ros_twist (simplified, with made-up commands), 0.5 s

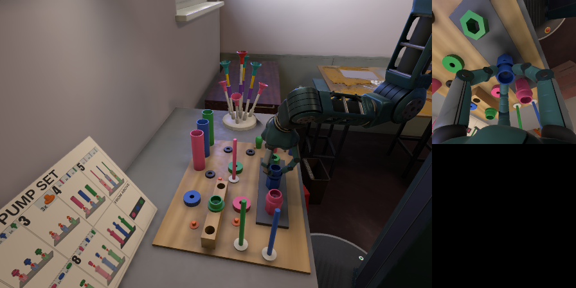R 313 144 97, 0 1 -100, -72 69 0, 31, tips 0 -21 152, 22 13 152, -22 13 152. Base. Camera 176 685 549, 44 -70 -56, -85 -52 -2

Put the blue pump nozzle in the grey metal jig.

twist: {linear: {x: -0.001, y: 0.000, z: -0.025}, angular: {x: 0.00, y: 0.01, z: 0.19}}
gripper: {position: 0.016}
thumb: {thumb_x: 0.000, thumb_y: -0.003, thumb_z: 0.000}
index: {index_x: 0.004, index_y: 0.001, index_z: 0.001}
middle: {middle_x: -0.001, middle_y: 0.002, middle_z: -0.001}
cmd_vel: {linear: {x: 0.000, y: 0.000}, angular: {z: 0.000}}
